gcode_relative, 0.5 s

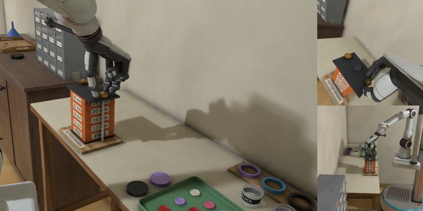R 403 372 997, -1 0 -100, 82 57 0, 35, tips 21 38 177, 33 94 178, 9 95 178, -14 57 94, -30 56 85. Base. Camera 179 -520 1331, 40 84 -38, 92 -39 9

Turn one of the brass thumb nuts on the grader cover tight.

G91 G1 X-0.2 Y-0.4 Z-1.6 A0.0 B0.0 C0.0 S21.0
M100 (thumb) 0.3 7.3 0.1
M100 (index) 0.0 -8.4 0.0
M100 (middle) 0.0 -8.1 0.0
